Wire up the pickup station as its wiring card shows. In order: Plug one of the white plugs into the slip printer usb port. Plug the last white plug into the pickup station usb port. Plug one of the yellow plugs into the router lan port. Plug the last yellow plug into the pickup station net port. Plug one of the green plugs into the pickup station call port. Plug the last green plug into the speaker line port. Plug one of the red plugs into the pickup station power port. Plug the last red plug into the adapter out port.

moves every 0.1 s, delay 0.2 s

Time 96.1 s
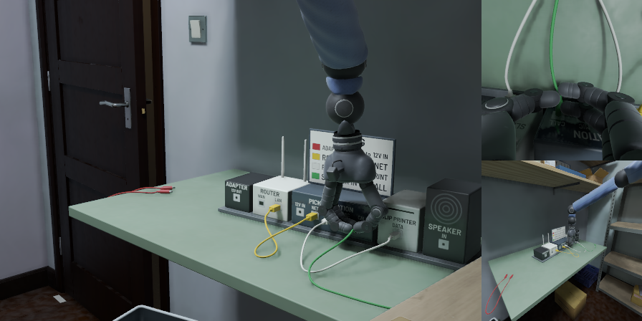C513 R559609561509599496421510561000t500486659i515504659m485509660e519464480

hold
hold
hold
hold
hold
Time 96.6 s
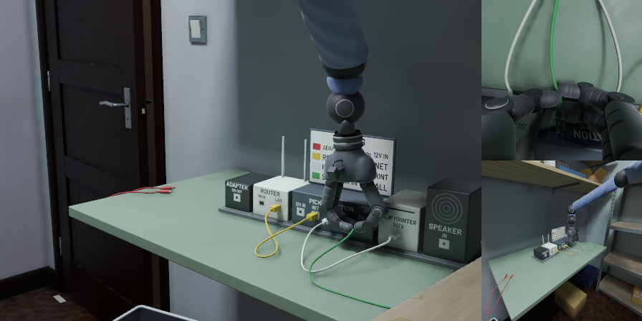C513 R560609562509599496421510561000t500486659i515504659m485509660e519464480

R498499500
R497499498
R496499496
R495499496
hold
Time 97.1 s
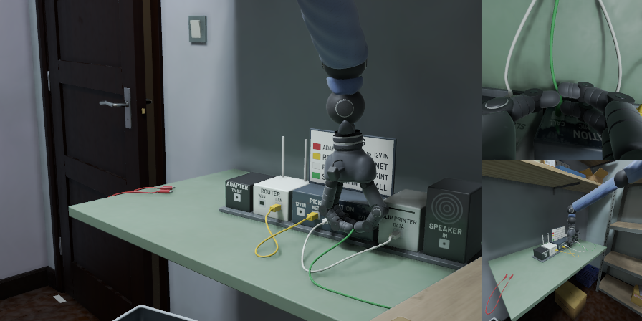C513 R560609562509599496421510561000t500486659i515504659m485509660e519463479

R496499497
hold
hold
hold
